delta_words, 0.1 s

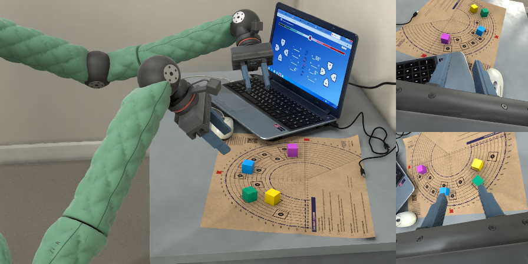R 45 639 1185, 64 76 14, -6 23 -97, 54. L 146 659 1516, 12 52 -84, -99 9 -8, 39. Camera 788, -1 47 89, 100 2 0

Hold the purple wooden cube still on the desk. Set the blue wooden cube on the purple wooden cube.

R right 11 down 13 away 50 tipnear 4 cw 6 tipleft 5 L right 36 down 13 near 34 tipaway 4 cw 2 tipleft 2
